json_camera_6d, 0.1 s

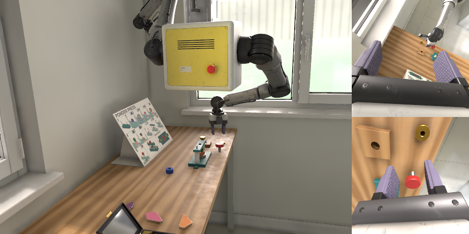R 237 83 1769, 4 97 24, 100 -6 4, 48. L -56 -466 1846, 84 51 15, 2 25 -97, 94. Base. Camera 620, -4 -97 -25
{"right": {"position": [0.237, 0.083, 1.769], "rotation": [-0.057, -0.241, 0.969, 0.997, -0.057, 0.044], "gripper": 0.048}, "left": {"position": [-0.056, -0.466, 1.846], "rotation": [0.535, -0.820, -0.204, 0.016, 0.251, -0.968], "gripper": 0.094}, "base": [0.000, 0.000, 0.000]}

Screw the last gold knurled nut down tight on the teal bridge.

{"right": {"position": [0.261, 0.105, 1.804], "rotation": [-0.334, -0.216, 0.917, 0.941, -0.124, 0.314], "gripper": 0.048}, "left": {"position": [-0.056, -0.466, 1.846], "rotation": [0.535, -0.820, -0.204, 0.016, 0.250, -0.968], "gripper": 0.094}, "base": [0.000, 0.000, 0.000]}
